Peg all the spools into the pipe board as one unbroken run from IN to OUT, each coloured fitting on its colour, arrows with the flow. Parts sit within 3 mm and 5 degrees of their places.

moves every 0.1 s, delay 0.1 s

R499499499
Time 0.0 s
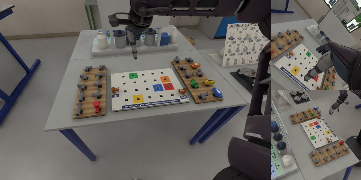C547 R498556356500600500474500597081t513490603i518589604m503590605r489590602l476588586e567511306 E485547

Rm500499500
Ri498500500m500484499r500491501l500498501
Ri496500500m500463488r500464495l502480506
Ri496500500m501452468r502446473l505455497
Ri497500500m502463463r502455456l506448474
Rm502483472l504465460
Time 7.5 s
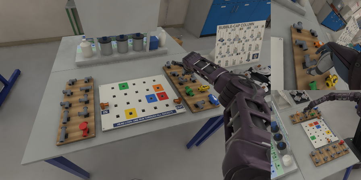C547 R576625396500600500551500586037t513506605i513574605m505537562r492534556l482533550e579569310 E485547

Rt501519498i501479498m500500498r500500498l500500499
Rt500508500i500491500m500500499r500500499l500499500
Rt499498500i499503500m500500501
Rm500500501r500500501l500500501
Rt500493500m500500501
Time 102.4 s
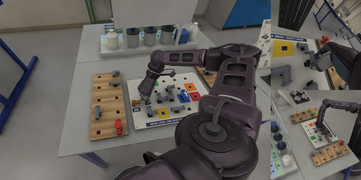C552 R516625338500600501443501418013t513520605i512555606m505537560r492534553l482533548e575557323 E460552

R499506499501500500500
R499505499
R499504498
R499503499
R499503499
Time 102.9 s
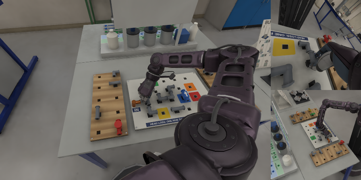C552 R516628338500600502443502418013t513520605i512555606m505537560r492534553l482533548e575557323 E460552

R499502499
R499503499
R500504499
R500505499
hold
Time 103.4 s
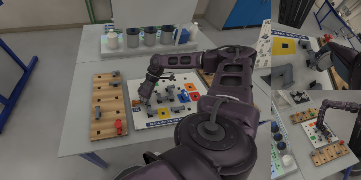C552 R516630338500600502443502418013t513520605i512555606m505537560r492534553l482533548e575558324 E460552

hold
hold
R499501499t500502500i501498500
Rt500499500i500499500
Rt500498500i500502500
Rt500496500i499505500
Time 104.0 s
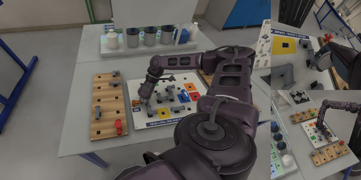C552 R516631338500600502443502418014t512520605i513555606m505537560r492534553l482533548e574558324 E460552

R500496500t500490499i500512499m500500501r500500501l500500501
R500491500t500493500
R499483499m500500502r500500502
R497478498500501500500i500502500l500500501
R487477496500505500500m500500502
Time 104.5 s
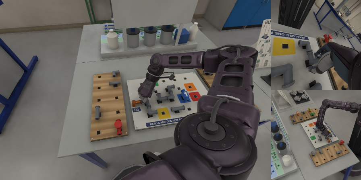C552 R516627338500600502443502418028t512511605i513567605m505537561r492534554l482533549e576557323 E460552

R475480493499510500500
R460488489499514500500l501500501e490499508
R449495486500516500500e482500513
R443499485500517500500
R442500484500518501500t500501499
